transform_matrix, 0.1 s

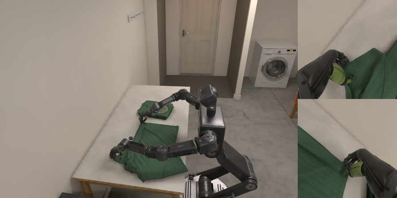R 624 -289 29, 20 2 -98, 98 8 20, 0, tips 17 50 120, 27 59 126, 4 56 124, -12 52 122, -28 54 109. L 724 181 16, 1 0 -100, -93 37 -1, 45, tips 15 -18 124, 21 -77 125, 4 -78 125, -12 -76 122, -27 -78 109. Base. Camera 184 1284 1201, 20 -85 -49, -98 -19 -6
right matrix: -0.082 0.977 0.198 0.624 0.997 0.080 0.016 -0.289 0.000 0.199 -0.980 0.029; gripper: 0.000; thumb: 0.017 0.050 0.120; index: 0.027 0.059 0.126; middle: 0.004 0.056 0.124; ring: -0.012 0.052 0.122; little: -0.028 0.054 0.109
left matrix: -0.369 -0.929 0.012 0.724 -0.929 0.369 0.004 0.181 -0.008 -0.010 -1.000 0.016; gripper: 0.045; thumb: 0.015 -0.018 0.124; index: 0.021 -0.077 0.125; middle: 0.004 -0.078 0.125; ring: -0.012 -0.076 0.122; little: -0.027 -0.078 0.109
base: 0.000 0.000 0.000

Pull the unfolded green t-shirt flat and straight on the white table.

right matrix: -0.081 0.977 0.198 0.624 0.997 0.080 0.015 -0.289 -0.001 0.198 -0.980 0.029; thumb: 0.019 0.073 0.107; index: 0.020 0.038 0.117; middle: 0.005 0.049 0.121; ring: -0.012 0.053 0.122
left matrix: -0.369 -0.929 0.013 0.723 -0.929 0.369 0.003 0.182 -0.007 -0.011 -1.000 0.016; gripper: 0.038; thumb: 0.015 -0.020 0.124; index: 0.021 -0.073 0.126; middle: 0.004 -0.074 0.125; ring: -0.012 -0.074 0.122; little: -0.027 -0.075 0.109
